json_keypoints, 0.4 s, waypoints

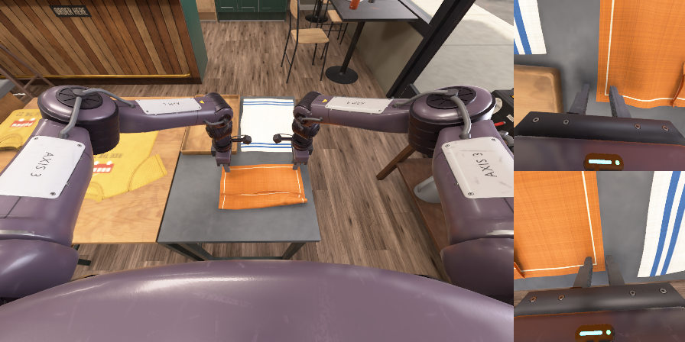R 563 -155 13, -1 0 -100, 100 0 -1, 23. L 557 118 13, -1 0 -100, -100 -1 1, 33. Base. Head 0 57. Camera 125 0 646, 54 0 -84, 0 -100 0
{"right": {"points": [564.1, -155.7, 132.9, 542.1, -155.3, 13.0, 584.7, -155.1, 12.8]}, "left": {"points": [557.4, 118.6, 132.8, 530.3, 118.2, 13.0, 583.2, 118.7, 12.7]}, "base": [0.0, 0.0, 0.000], "head": [0.000, 0.999]}

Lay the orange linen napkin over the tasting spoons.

{"right": {"points": [554.2, -156.2, 129.0, 541.7, -156.5, 9.0, 566.9, -156.3, 9.0]}, "left": {"points": [546.9, 119.7, 129.0, 536.5, 119.3, 9.1, 556.9, 119.5, 9.0]}, "base": [0.0, -0.1, 0.000], "head": [-0.008, 0.998]}
